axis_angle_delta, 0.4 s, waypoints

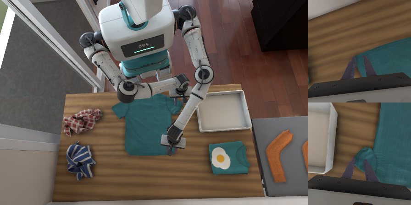R 357 136 840, 17 -4 -99, -23 -97 1, 34. L 629 -3 836, 28 -14 -95, -43 -90 0, 30. Base. Camera 645 -39 1899, -31 2 -95, 27 96 -7

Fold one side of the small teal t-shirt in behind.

right position: 0.1 -0.2 -2.1; rotation: 0.73 -0.13 -0.68 0.2
left position: 0.4 -0.5 -1.7; rotation: -0.02 -0.29 -0.96 0.4
base: 0.0 0.0 0.0
